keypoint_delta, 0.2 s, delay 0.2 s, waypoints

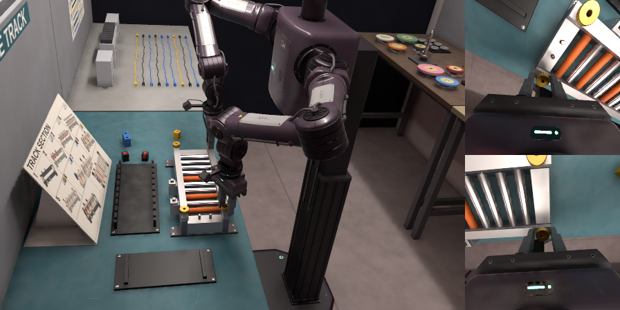R -13 807 1347, 0 100 0, -19 0 98, 33. L 48 809 992, 0 100 0, -58 0 81, 33. Base. Camera 898, 4 53 84, 100 -8 0

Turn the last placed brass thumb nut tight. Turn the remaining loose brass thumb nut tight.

R501500501537501526463501472 L499499500479501457523501544 B500500500
